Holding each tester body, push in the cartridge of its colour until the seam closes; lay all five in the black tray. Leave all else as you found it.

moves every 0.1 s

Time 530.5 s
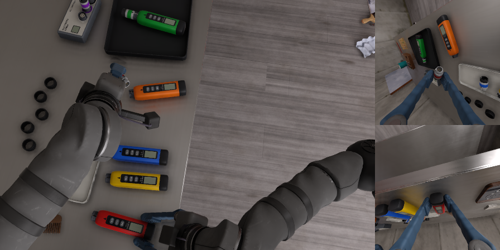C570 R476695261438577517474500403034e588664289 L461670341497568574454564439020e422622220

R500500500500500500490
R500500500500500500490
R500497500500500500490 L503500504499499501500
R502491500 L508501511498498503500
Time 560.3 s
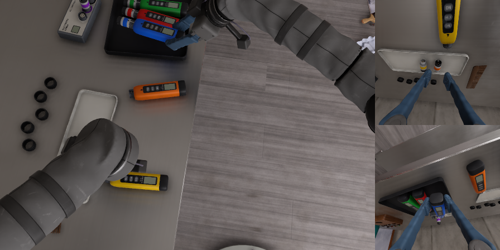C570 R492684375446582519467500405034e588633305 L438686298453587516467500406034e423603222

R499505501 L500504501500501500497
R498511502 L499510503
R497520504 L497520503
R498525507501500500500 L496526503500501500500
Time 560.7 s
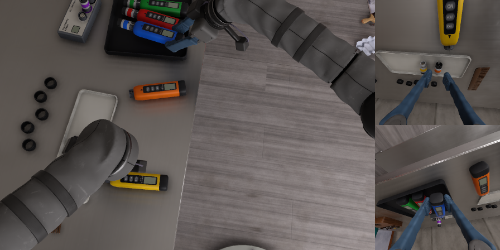C570 R492688376446582518468500405034e586633304 L437690298453587516467500406031e423604223

R499523511504500499500 L496525502
R501517515507501498500 L497518502
R501509519510501497500
R502504522512501496500
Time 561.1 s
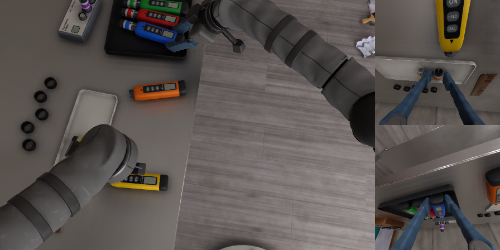C570 R492694380447582524467506406034e581634302 L436695299453587517466500406031e424608224

R502500524513500496500 L500501500
R502498523513500496500
R503498521511500496500
R502499516509500497500
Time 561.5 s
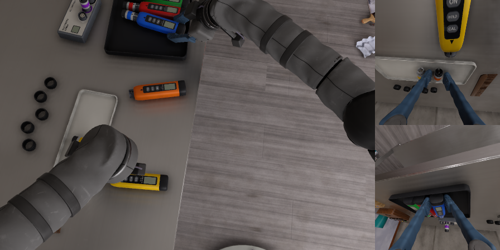C570 R493694388451580536468522408034e577633301 L436696299453587517466500406031e423608224

R500499510506500498500
R501500505
hold
hold
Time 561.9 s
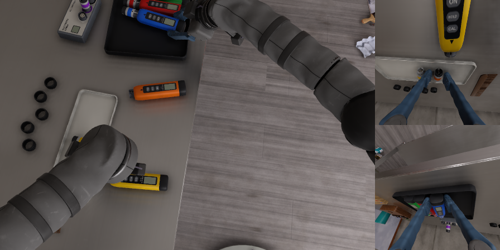C570 R493694390453579539468526409034e576632300 L436696299453587517466500406031e423608224

R500500500
hold
R500500500500500500510 L500500500500500500469
R500500500500500500506
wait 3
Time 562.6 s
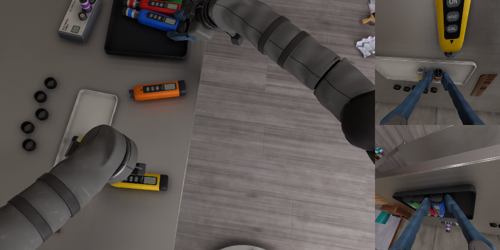C570 R493694390453579539468526409040e576632300 L436696299453587517466500406021e423608224

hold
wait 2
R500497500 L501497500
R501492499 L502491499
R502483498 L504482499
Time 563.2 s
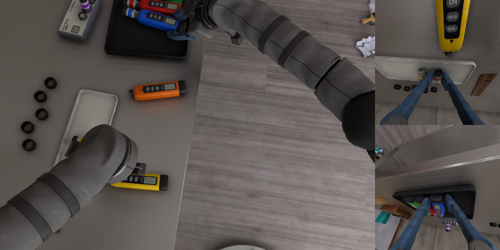C570 R493693390453579539468526409040e577632300 L437695299453587517466500406020e423608223

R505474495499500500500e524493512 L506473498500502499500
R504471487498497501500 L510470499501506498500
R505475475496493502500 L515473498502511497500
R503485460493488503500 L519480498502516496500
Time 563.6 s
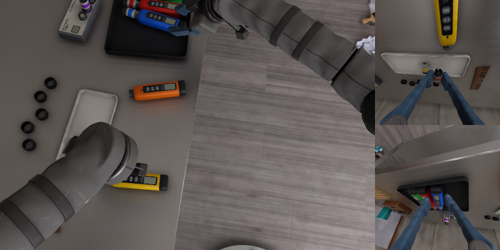C570 R494684386451579537470525408040e586631305 L439686298456587521460502408020e422603221

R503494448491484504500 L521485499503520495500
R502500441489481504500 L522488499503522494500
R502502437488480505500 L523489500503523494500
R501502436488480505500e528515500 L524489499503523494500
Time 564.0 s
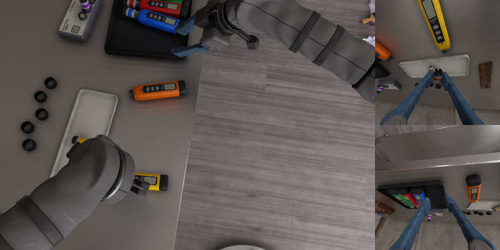C570 R495683371444580521485516402040e599636306 L446681298466588531442507419020e418602213

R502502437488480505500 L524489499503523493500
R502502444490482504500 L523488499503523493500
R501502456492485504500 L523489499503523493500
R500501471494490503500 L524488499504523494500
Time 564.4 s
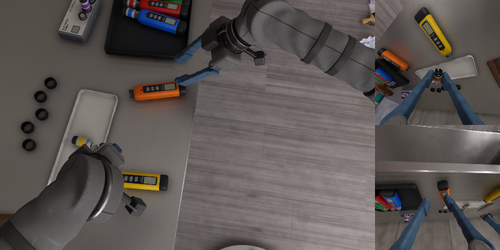C570 R496683349437578498507503400040e607641306 L455677298484589543421515440020e415602205

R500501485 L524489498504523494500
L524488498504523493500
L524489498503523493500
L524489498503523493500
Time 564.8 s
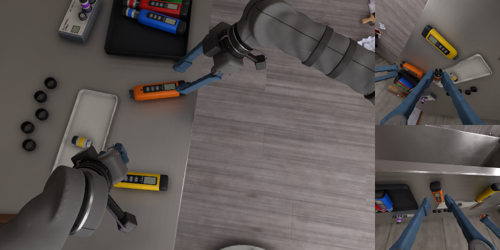C570 R496684345436576492512500401040e608642305 L463673297503588548410523464020e413604199

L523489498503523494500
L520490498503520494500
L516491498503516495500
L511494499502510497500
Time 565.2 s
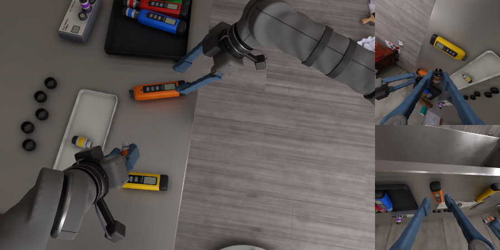C570 R496684345436576492512500401040e607642305 L470670297520585548405530487020e412605195

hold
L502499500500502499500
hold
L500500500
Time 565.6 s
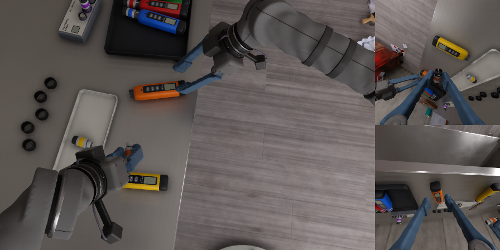C570 R496684345436576492512500401040e607642305 L472669296524585548405532492020e412605195

hold
R500501500500500500507
R498506500
R497513499
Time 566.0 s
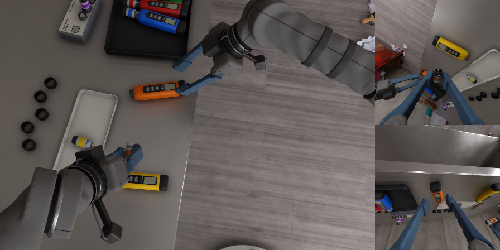C570 R495685345436576492512500401047e607642305 L472669296524585548406532492020e412605195

R495522499
R494528499
R494527499
R496522500
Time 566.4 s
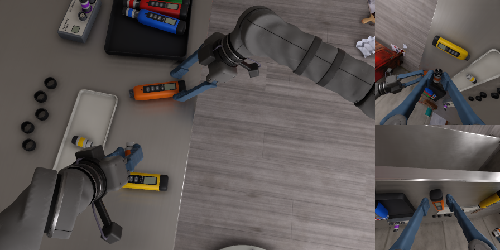C570 R494693345436576492512500401047e605646304 L472669296524585548406532491020e412605195

R498512500
R499505500
hold
R500500499500500499500
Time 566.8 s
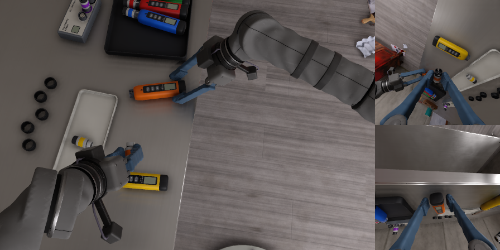C570 R493695345436576492512500401047e604647303 L472669296524585548406532492020e412605195

hold
R500500500
hold
R500500500500500500460
R500500500500500500460
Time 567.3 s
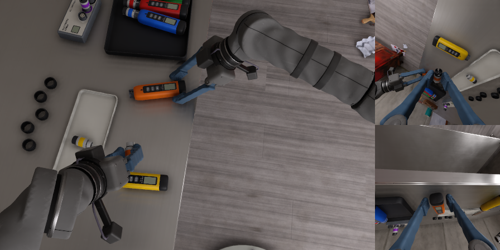C570 R493695345437577492512500401047e604647303 L472669296524585548406532491020e412605195

R500500500500500500460
hold
R500500500500500500466
hold
R501497500 L504501498500502500500
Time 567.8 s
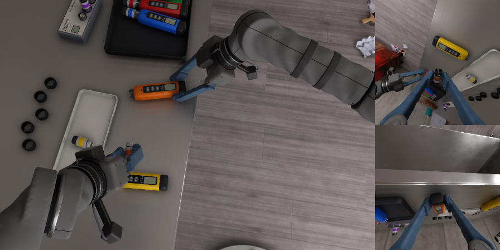C570 R493695345437577492512500401034e604647303 L472669296524585548406532491020e412605195

R502491500 L512502496501505500500
R504480501 L526504492501511500500
R506469501501499501500 L541505489501517500500
R506466500503496503500 L549506488501520499500
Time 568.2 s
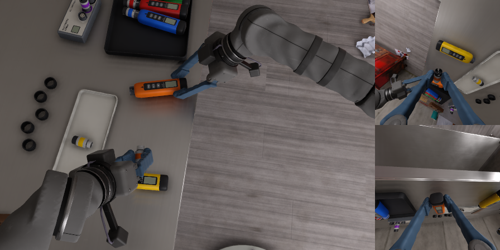C570 R494692345437577492512500401034e605645304 L477670295527584546405532499020e412606196

R506472498506492506500 L549506491501520499500
R504481496509488508500 L540505496501516498500
R503488494511485510500 L526502504500510499500
R503491493513484511500 L513500507
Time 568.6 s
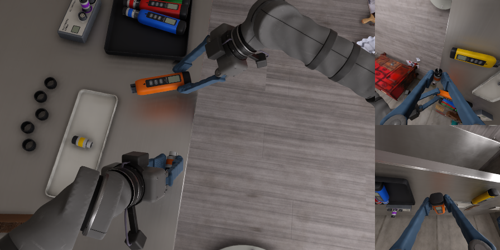C570 R496682344432573491523510403034e610645304 L493672292538583540408532520020e414607203

R502491493513483512500
R503492493514483512500 L501500503
R503492493513483512500
R503493493513483512500
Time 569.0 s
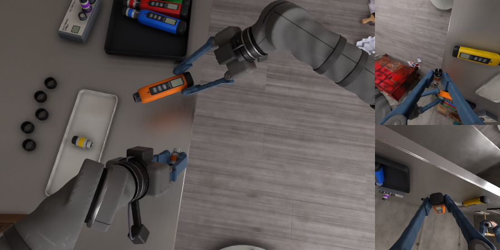C570 R497680342425565488539529413034e614650302 L494672294539583539408533521020e415607205

R502492493513483512500
R502492492514483512500
R502492492514483512500
R503492492514483512500
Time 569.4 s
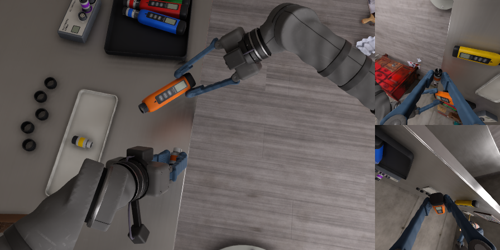C570 R498677339419556482550549428034e615654300 L494672294539583539408533521020e415607205

R503492493513483512500
R503493493513483512500
R503493493513483512500
R503493492513483512500
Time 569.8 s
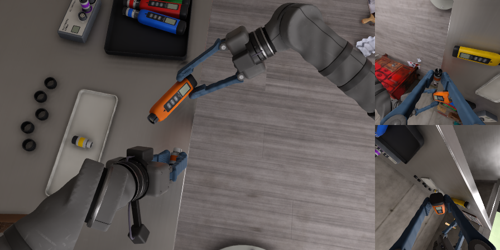C570 R499674337416548473554566448034e614657298 L494672294539583539408533521020e415607205

R503493492513483511500
R503492492514483511500
R503492493514483511500
R503492493514483512500
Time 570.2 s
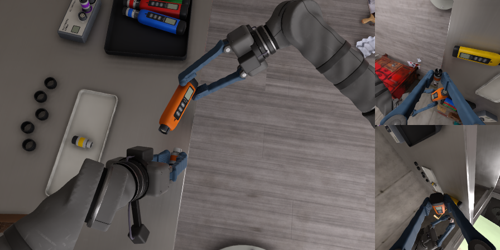C570 R500672334417542464553580471034e611658298 L494672294539584539408533521020e415607205

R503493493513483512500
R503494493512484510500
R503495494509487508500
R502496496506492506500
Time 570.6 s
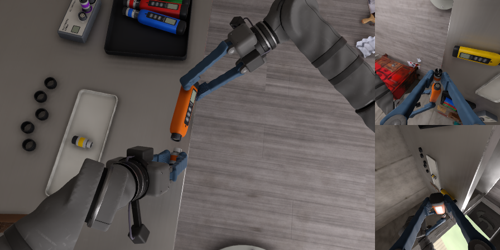C570 R501670332419538455547588490034e607657298 L494672294538584539408533521020e415607206

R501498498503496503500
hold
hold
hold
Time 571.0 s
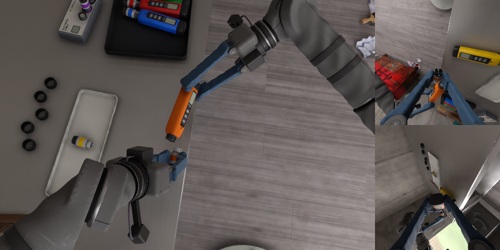C570 R501669331420537452544590496034e606657298 L494672294539583539408533521020e415607205

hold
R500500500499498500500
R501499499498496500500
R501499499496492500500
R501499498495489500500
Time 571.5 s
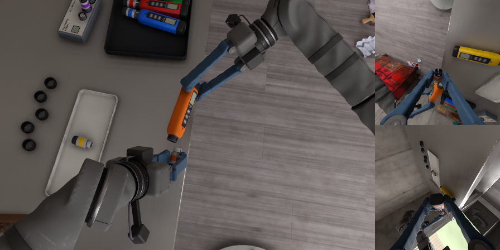C570 R501669331422536449544590496034e604655299 L494672294538584539408533521020e415607206

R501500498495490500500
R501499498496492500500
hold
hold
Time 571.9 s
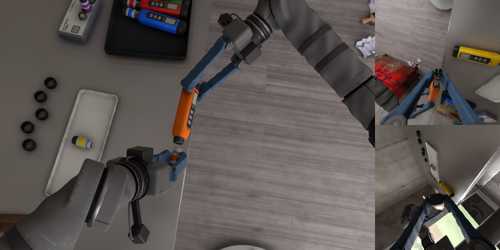C570 R502669331428533439544590496034e596648301 L494672294538584539408533521020e415607206

R500500499500499500500
hold
hold
hold
L500500501
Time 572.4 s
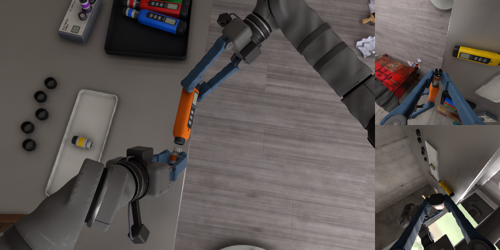C570 R502669330428533439544590497034e595648301 L494672294539583539408533521020e415607205

L500500503501500500500
L501500505
L501499506
L502499505
